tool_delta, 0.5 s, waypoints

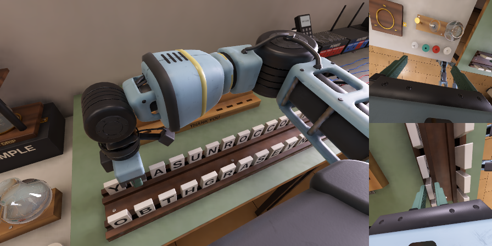R -116 380 188, -1 100 0, 40 0 -92, 22. L -463 173 20, 0 100 0, 91 0 41, 110. Base. Head -24 46. Camera 1290, 0 72 69, 100 0 0

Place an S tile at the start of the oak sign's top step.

R500500493500501499478 L500500500 B500499500
